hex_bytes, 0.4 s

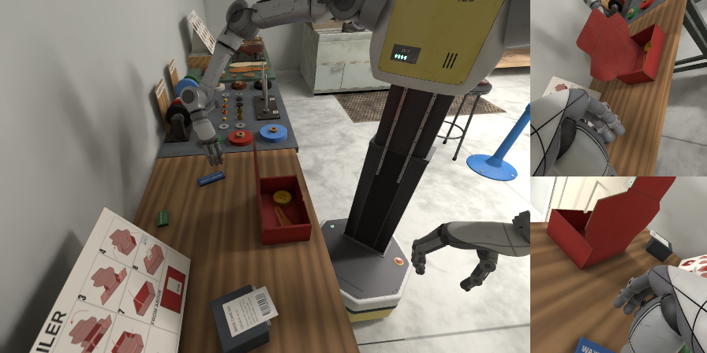R -213 603 832, 5 100 -1, 40 -3 -91, 74, tips 11 6 134, 25 95 136, 7 96 135, -12 96 131. L 334 472 255, -15 96 -22, 82 0 -57, 59, tips 12 -13 134, 25 -88 135, 7 -88 136, -12 -89 131. Base. Camera 715, -2 65 76, 100 2 0

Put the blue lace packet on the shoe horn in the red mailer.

6C27F3A878217FE7014A08008008008008008008008008008008008008008008008008008006CF800800800800800800800800800800800800800800800
